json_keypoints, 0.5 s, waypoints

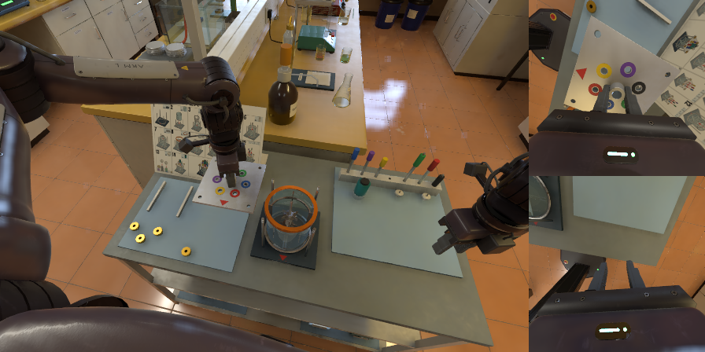R 431 -279 272, 0 0 -100, 36 -93 0, 34. L 496 231 231, 0 1 -100, 89 46 0, 26. Base. Camera 130 23 750, 60 19 -78, 29 -96 0
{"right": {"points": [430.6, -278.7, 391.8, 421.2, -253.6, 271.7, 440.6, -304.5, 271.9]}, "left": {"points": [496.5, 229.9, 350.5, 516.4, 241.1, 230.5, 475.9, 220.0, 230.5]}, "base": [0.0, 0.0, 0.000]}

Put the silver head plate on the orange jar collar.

{"right": {"points": [430.3, -280.6, 391.4, 421.0, -255.4, 271.3, 440.4, -306.3, 271.5]}, "left": {"points": [494.7, 67.5, 377.1, 503.4, 72.5, 257.1, 485.6, 63.3, 257.1]}}
